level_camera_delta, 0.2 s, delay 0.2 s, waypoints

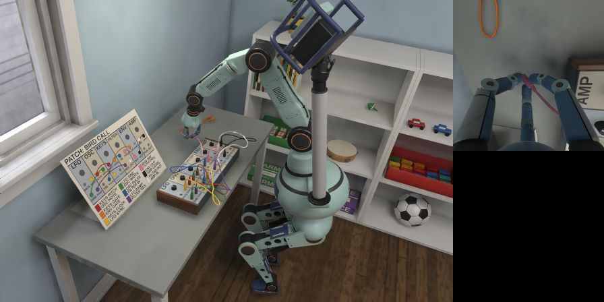R -113 986 1495, -12 97 19, 50 23 -84, 12, tips 0 -19 148, 12 3 146, -11 2 146. Base. Camera 1787, 4 58 81, 100 -7 0

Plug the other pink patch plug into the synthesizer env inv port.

R511449489487501492488t500501500i483495491m516496492 B500500500
